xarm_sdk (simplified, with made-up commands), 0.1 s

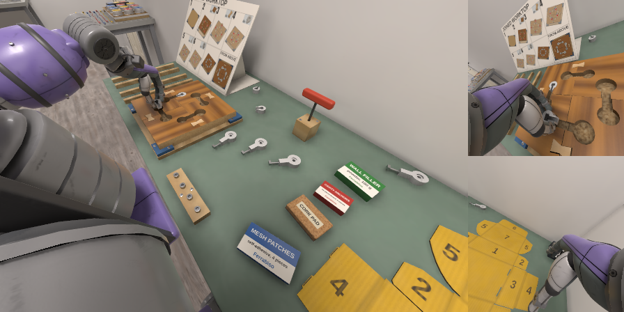R 277 -417 284, 0 0 -100, 99 -17 0, 96, tips 15 -12 123, 21 106 124, 4 106 125, -13 107 122. L 260 614 67, 0 -1 -100, -74 -68 1, 22, tips 15 -25 125, 24 -62 125, 6 -63 126, -10 -43 56. Base. Head 53 49. Camera 155 62 379, 39 52 -76, 80 -60 0
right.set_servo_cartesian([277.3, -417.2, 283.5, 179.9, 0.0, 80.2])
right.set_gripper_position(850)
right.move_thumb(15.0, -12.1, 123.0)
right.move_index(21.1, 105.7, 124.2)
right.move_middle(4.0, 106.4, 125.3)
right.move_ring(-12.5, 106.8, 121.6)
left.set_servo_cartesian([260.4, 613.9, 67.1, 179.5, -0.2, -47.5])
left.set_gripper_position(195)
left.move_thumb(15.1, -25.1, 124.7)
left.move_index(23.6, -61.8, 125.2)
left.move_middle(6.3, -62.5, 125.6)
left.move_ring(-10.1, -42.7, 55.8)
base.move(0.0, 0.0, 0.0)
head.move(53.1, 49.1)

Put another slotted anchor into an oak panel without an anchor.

right.move_thumb(14.9, -12.0, 123.1)
right.move_index(21.1, 105.6, 124.3)
right.move_middle(3.9, 106.3, 125.3)
right.move_ring(-12.6, 106.7, 121.6)
left.set_servo_cartesian([259.8, 613.1, 65.1, 179.5, -0.2, -48.0])
left.set_gripper_position(64)
left.move_thumb(16.1, -38.1, 121.7)
left.move_index(22.6, -56.1, 123.4)
left.move_middle(6.1, -55.8, 123.3)
left.move_ring(-10.1, -42.4, 56.3)
base.move(-0.2, 0.2, 0.0)
head.move(53.0, 49.1)
